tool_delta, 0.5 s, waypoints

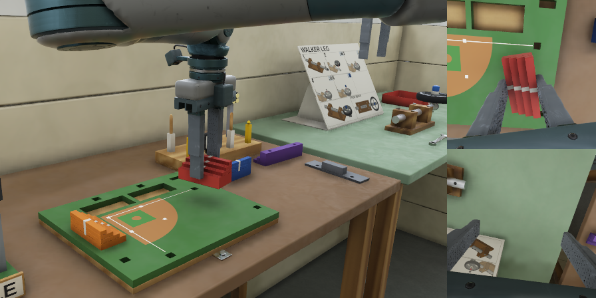R 438 101 1322, 0 100 0, -63 0 -78, 128. L -23 279 783, 0 100 0, 52 0 85, 43. Base. Camera 367, 1 29 96, 100 -4 0

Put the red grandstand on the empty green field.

R500500500500500500500 L578425499500501406490 B500500500
